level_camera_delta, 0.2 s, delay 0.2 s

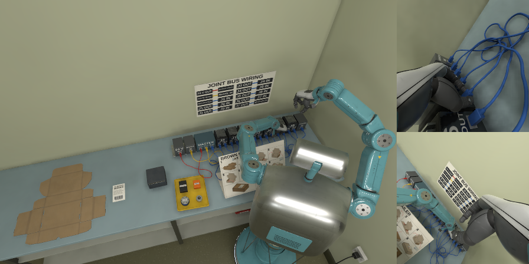R 450 895 855, 0 100 0, -44 0 90, 14, tips 15 26 124, 15 67 126, 7 43 74. L 514 1445 1133, -6 98 21, -98 -1 -22, 7, tips 18 -30 124, 16 -59 125, 7 -45 63. Base. Camera 1492, -4 78 63, 100 5 0

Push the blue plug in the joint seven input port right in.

R500500500500500500501t500500500i500500500m500500499 L500500500500500500509t498505500i499492500m500500505 B500500500
